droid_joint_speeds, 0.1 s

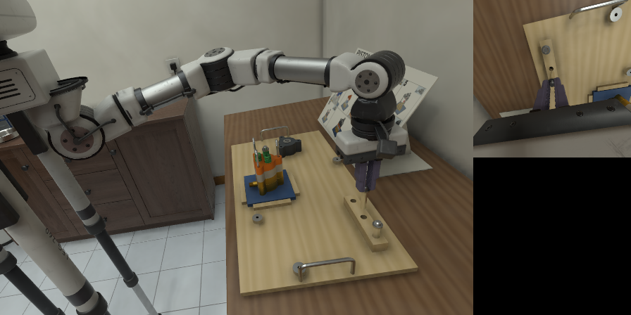R joints -2 99 93 74 81 89 39, 745 -353 131, 0 0 -100, -94 34 0, 11. Torso joints 600. Base. Camera 377 -665 504, 27 81 -52, 90 -41 -17

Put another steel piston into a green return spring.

[-0.53, 0.24, -0.23, 0.65, -0.22, 0.11, -0.51, 1.00, -0.001, 0.000, 0.000, 0.00]
